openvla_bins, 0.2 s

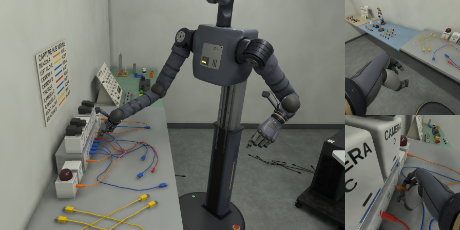R -413 112 1586, -52 79 31, -7 -40 91, 0, tips 18 35 106, 18 57 108, 5 40 64, -9 38 59, -20 38 54. L 318 114 1125, -51 67 54, 44 -34 83, 17, tips 15 -24 124, 15 -69 125, 6 -43 74, -10 -40 66, -22 -39 59. Base. Camera 776, 5 -92 -40

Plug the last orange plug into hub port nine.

125 128 128 128 130 129 0 128 128 128 128 128 128 128 128 128 128 128 128 128 128 128 128 128 128 128 128 128 44 128 128 128 128 128 128 128 128 128 128 128 128 128 128 128 128 128 128
